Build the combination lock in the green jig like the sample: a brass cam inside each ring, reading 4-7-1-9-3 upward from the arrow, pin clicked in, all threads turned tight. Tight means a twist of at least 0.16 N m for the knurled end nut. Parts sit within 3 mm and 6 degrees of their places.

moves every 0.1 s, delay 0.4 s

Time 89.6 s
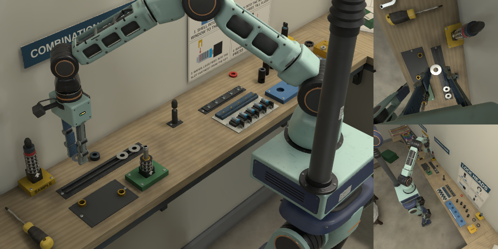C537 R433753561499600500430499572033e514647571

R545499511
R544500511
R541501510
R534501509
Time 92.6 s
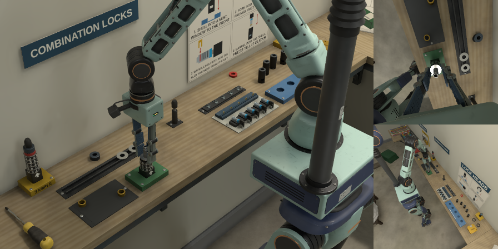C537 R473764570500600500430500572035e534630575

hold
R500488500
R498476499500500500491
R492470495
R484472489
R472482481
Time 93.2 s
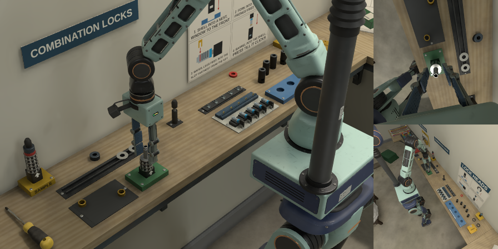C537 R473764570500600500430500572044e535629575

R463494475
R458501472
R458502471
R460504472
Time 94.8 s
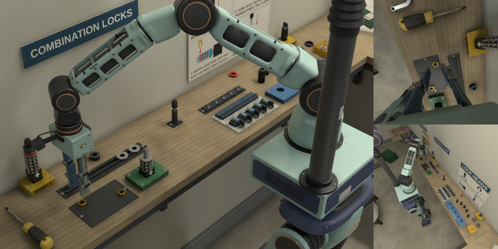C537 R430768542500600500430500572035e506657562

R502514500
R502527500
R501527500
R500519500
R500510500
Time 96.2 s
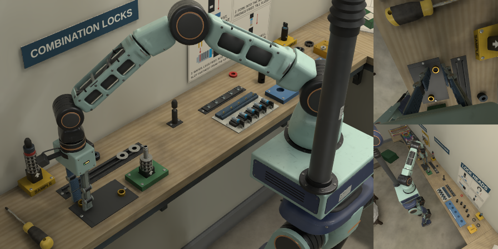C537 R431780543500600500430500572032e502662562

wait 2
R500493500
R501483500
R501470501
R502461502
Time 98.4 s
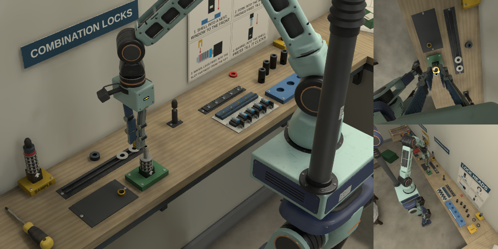C537 R470750569499600500430499572020e540626573

hold
hold
R500503500
R499507500
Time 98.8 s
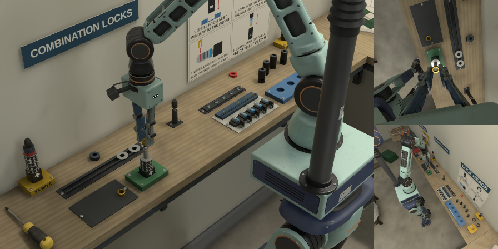C537 R473751571500600500430500572020e541625573

R499508499
R500508500
R501510500
R500513500
R500514500
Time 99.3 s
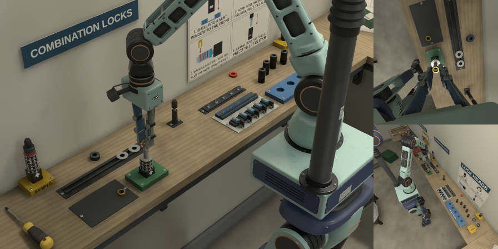C537 R473753571500600500430500572020e540626574

R500513500
R500512500
R500510500
R500506500
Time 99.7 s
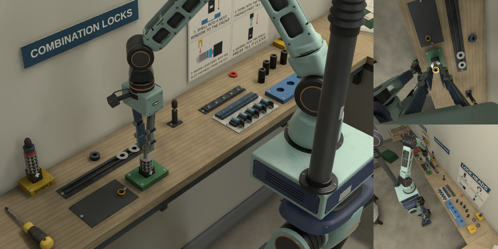C537 R473758571500600500430500572020e537628575

R500502500
R500501500
R500500500500500500511
R500500500
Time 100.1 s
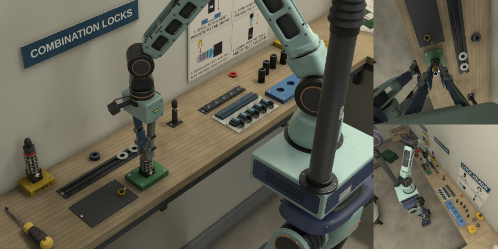C537 R473763571500600500430500572020e535630575

hold
hold
hold
hold
hold
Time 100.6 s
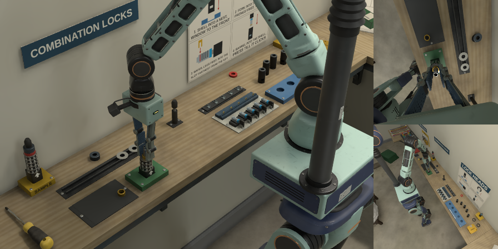C537 R473763570500600500430500572020e534630575

hold
R500489500
R500477500
R500472500
R500472500
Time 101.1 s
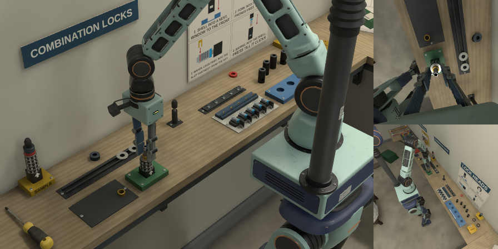C537 R473763570500600500430500572031e534630575

R500473500
R500472500
R500473500
R500476500
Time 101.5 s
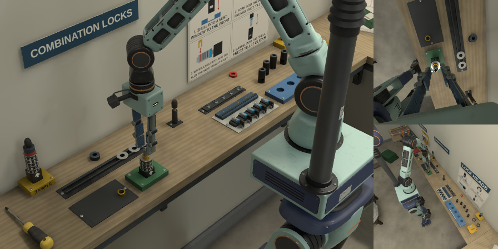C537 R473754570500600500430499572031e541625573

R500485500
R500495500
hold
hold
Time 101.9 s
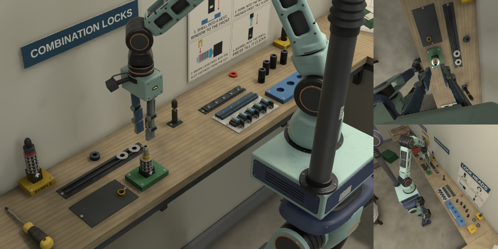C537 R473742570499600500430500572031e547622571

hold
B499497500
B499491500
B500485500
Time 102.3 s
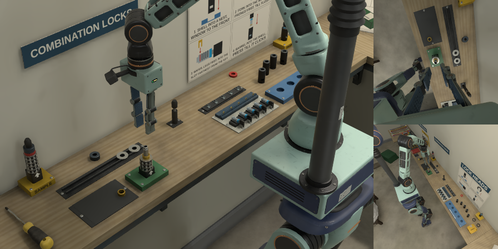C537 R473739570500600500430500572031e548622571

B500479500
B500474500
B500470499
B500468499
B500466500
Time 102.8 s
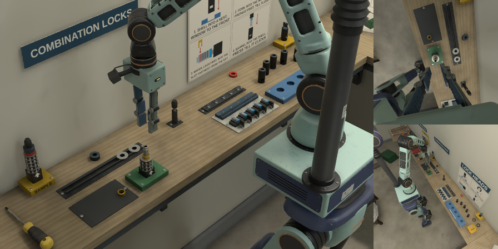C537 R476739573500600500430500572031e552622575

B500465500
B500465500
B500467500
B499470500
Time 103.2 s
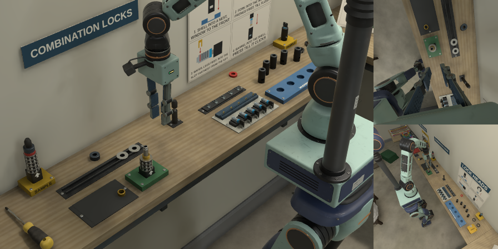C537 R485739583500600500430500572031e562622585

B499473500
B500478500
B500484500
B500489500
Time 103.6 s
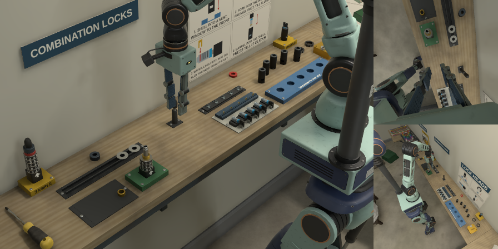C537 R496739593500600500430500572031e572622594

hold
hold
hold
hold
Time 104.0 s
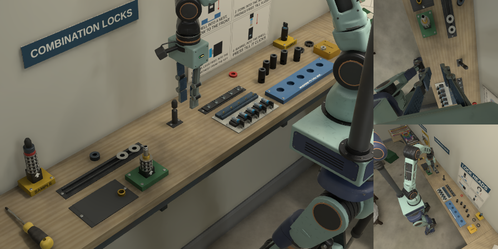C537 R503739599500600500430500572031e578622600

hold
hold
hold
R506497508500503500513
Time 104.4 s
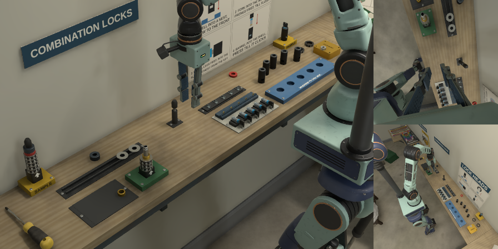C537 R503739599500600500430500572031e578622600

R513495517500506500500
R521496528500507500500
R526499535500507499500
R530500540500508499500
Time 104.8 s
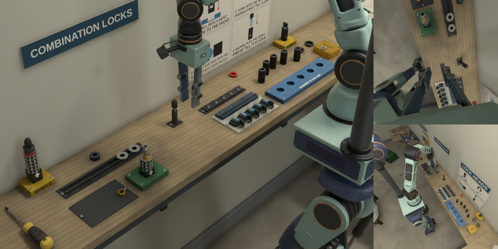C537 R504739601500600500432500573034e579621600

R531500542500507500500
R532500544500507500500
R532500544500507499500
R533500544500507499500
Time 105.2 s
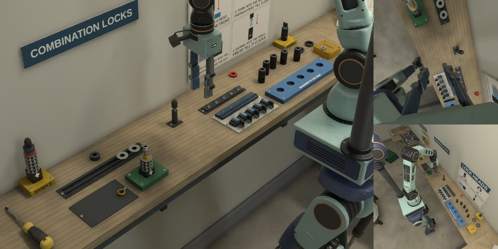C537 R515738615500600500440500580044e587619600

R533500544501508500500
R532500544501508500500
R532500543500507499500
R531500544500507499500
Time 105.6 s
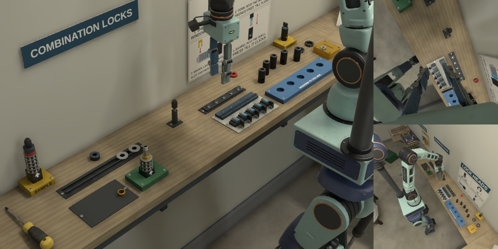C537 R529738634500600499449501586044e594617601

R532500544501507500500
R532500543501507500500
R531500543500507500500
R532500544500507499500
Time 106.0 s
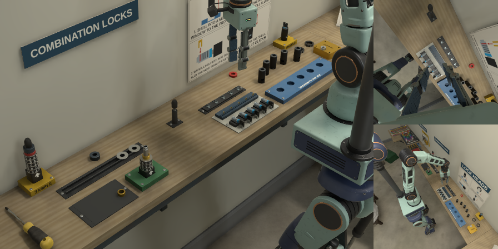C537 R544738653500600499459501591044e597617605

R531500544501507499500
R531500543501508500500
R532500544501508500500
R531500544501507500500
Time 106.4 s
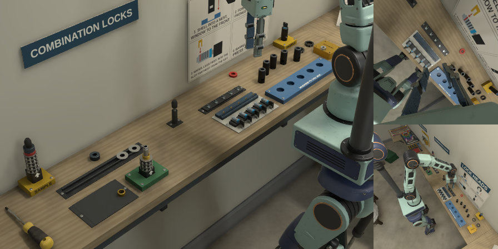C537 R558738672500600499469501595044e599619611

R531500544501507500500
R531500543500507499500
R532500543500507499500
R532500544501507500500
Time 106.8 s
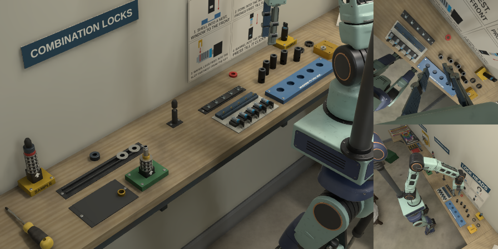C537 R572738691500600500480500598044e600622621

R532500544501508500500
R532500544501508500500
R532500545501507500500
R532501545501507500500
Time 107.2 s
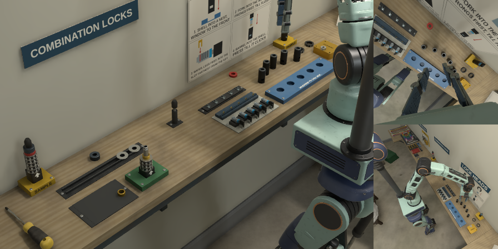C537 R587738710500600499490501599044e602628633

R532503544501507500500
R531509543501507500500
R530515541501507500500
R526526537501508500500
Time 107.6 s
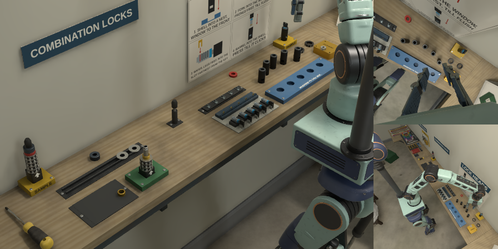C537 R601738729500600500501500600044e606638646

R522536531501508500500
R514538520501507500500
R507535511501507499500
R502525505501507499500
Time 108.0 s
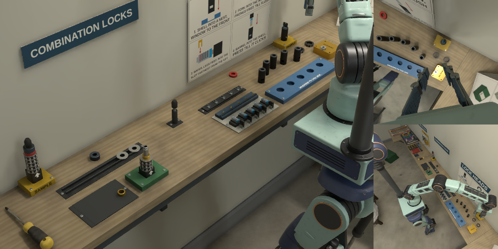C537 R614745746500600499512501599044e612655661

R500517501501507500500
R500509501501505500500
R500504500
hold
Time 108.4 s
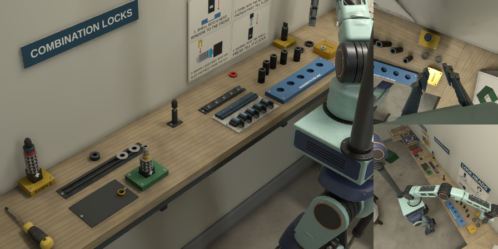C537 R618759752500600499523501597044e613667667

hold
hold
hold
hold
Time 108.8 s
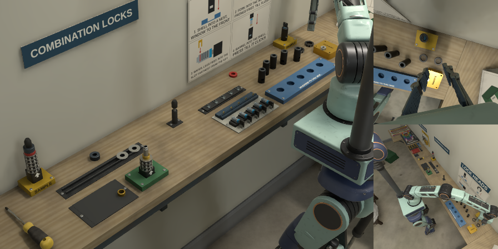C537 R619762752500600500527500596044e613667668

R501504505
R502509509500501500500
R502517507
R501523502
R500529500
R500532501
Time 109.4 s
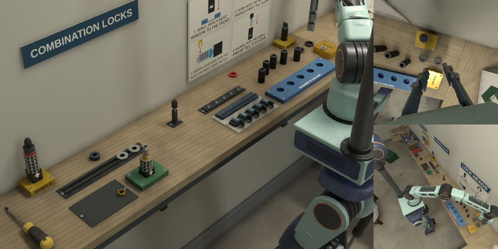C537 R619763753500600500527500596044e614671669

R500529500
R500518500
R500509500
R500505500
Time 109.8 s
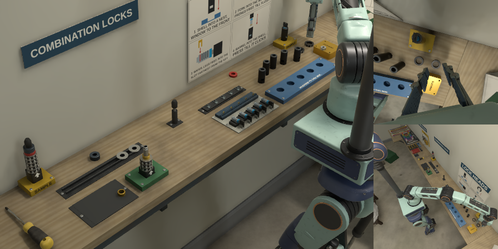C537 R619773754500600500528500596044e614678671

hold
hold
hold
R500500500500500500485
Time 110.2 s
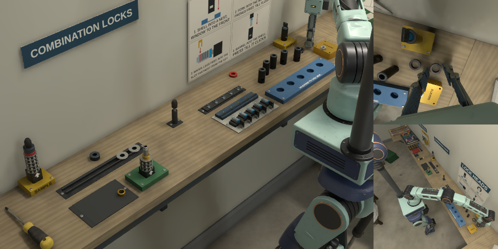C537 R619781755500600500528500596044e614680672

hold
hold
hold
hold
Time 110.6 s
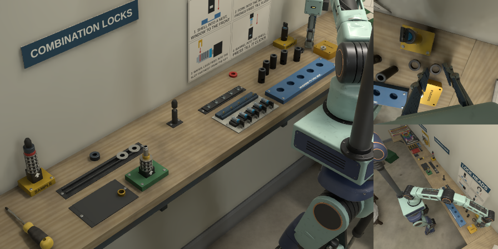C537 R619781755500600500528500596043e614680672

hold
R500492500
R500483500
R499470500
R499460498
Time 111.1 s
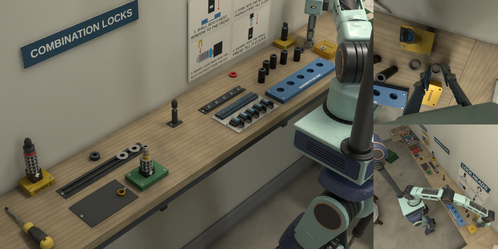C537 R619781755500600500528500596033e614680672

R496452494
R492450489
R485454481
R479460473
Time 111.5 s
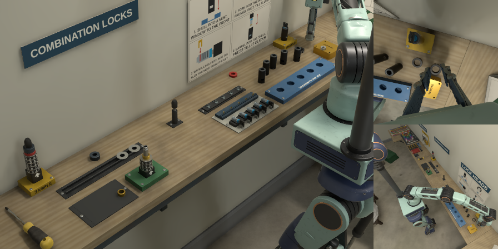C537 R619769754500600500528500596033e614673670

R473470466499501500500
R469480461
R466490458
R466496457
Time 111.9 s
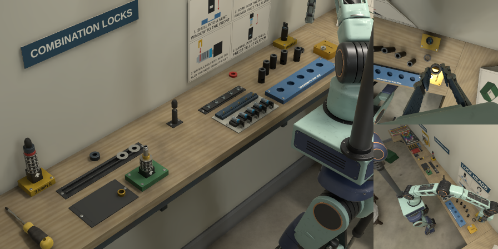C537 R613749747500600501528499596033e610656661

R466500456
R466500456499501500500
R466500456
R467500458
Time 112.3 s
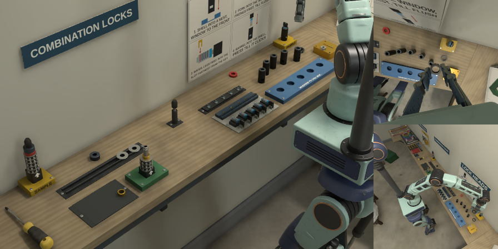C537 R598744729500600500529499596033e604639648

R466500457
R467500457
R467500457500501500500
R467500458
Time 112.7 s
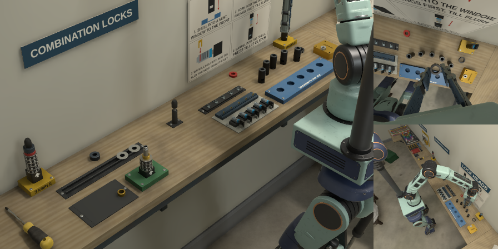C537 R583744711500600500530500595033e599630635

R466500457
R467500458
R467500458499501500500
R467500458
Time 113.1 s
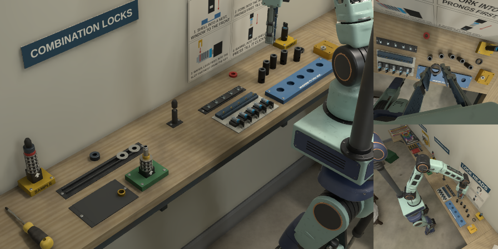C537 R568744692500600501531499595033e595624623

R466500457
R467500457
R467500457500501500500
R466499458
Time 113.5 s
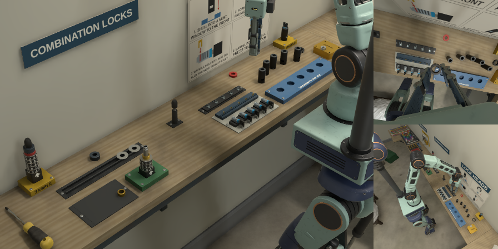C537 R553744674500600500532500595033e593621614

R466500458
R466500458
R466500457
R466500457
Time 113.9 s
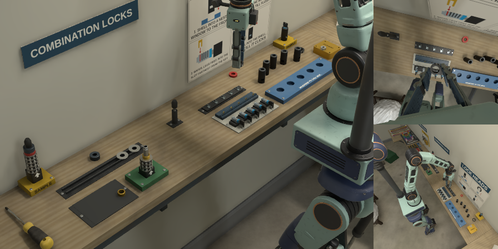C537 R538744655501600501533499594033e590619608

R466500457500501500500
R466500457
R466500458499501501500
R467500458e482506488
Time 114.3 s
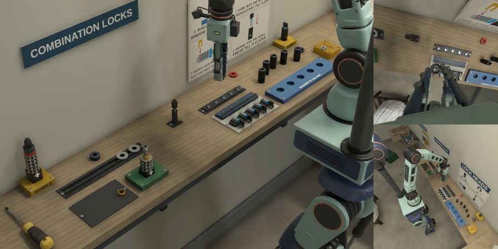C537 R523744637501600500533499594033e585620604

R467500458e480507487
R466500457500501500500e479508489
R466500457
R466500457
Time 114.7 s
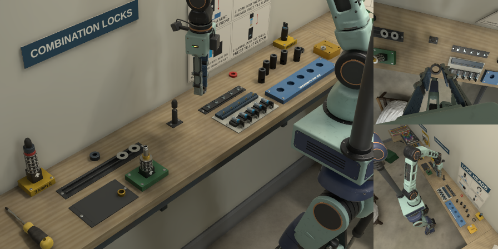C537 R508744618501600500534500594033e577622599

R465500457500500501500
R465500457
R466500457500501501500
R467500459
